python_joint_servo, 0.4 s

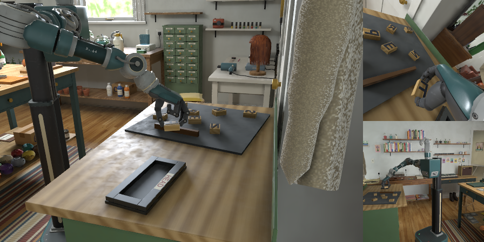R joints 40 96 -62 110 67 -30 27, 459 -426 81, 5 -1 -100, 100 4 5, 45, tips 15 16 124, 23 76 126, 6 76 125, -10 42 56, -22 42 51. Torso joints 736. Base. Camera 428 -1354 429, 6 93 -35, 100 -7 -1
arm.servo_j([0.698, 1.673, -1.088, 1.928, 1.174, -0.527, 0.474])
arm.gripper.move(0.045)
arm.move_thumb(0.015, 0.016, 0.124)
arm.move_index(0.023, 0.076, 0.126)
arm.move_middle(0.006, 0.076, 0.125)
arm.move_ring(-0.010, 0.042, 0.056)
arm.move_little(-0.022, 0.042, 0.051)
torso.move(0.736)
base.move(0.000, 0.000, 0.000)

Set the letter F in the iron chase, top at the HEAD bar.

arm.servo_j([0.712, 1.796, -1.204, 1.750, 1.437, -0.398, 0.295])
arm.gripper.move(0.030)
arm.move_thumb(0.016, 0.034, 0.121)
arm.move_index(0.023, 0.067, 0.124)
arm.move_middle(0.006, 0.067, 0.123)
arm.move_ring(-0.011, 0.042, 0.056)
torso.move(0.737)
